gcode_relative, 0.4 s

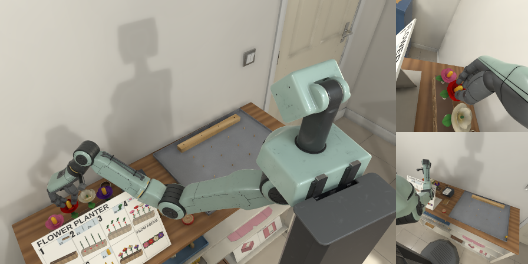R 525 602 209, -1 0 -100, 35 94 0, 18, tips 19 37 149, 31 74 150, 8 74 150, -13 49 74. Base. Camera -337 438 1215, 68 -30 -67, -41 -91 -1

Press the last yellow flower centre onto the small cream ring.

G91 G1 X0.0 Y0.1 Z2.6 A0.0 B0.0 C0.0 S18.7
M100 (thumb) -0.1 1.5 0.1
M100 (index) -1.0 -0.4 0.0
M100 (ring) 0.0 -0.3 3.2
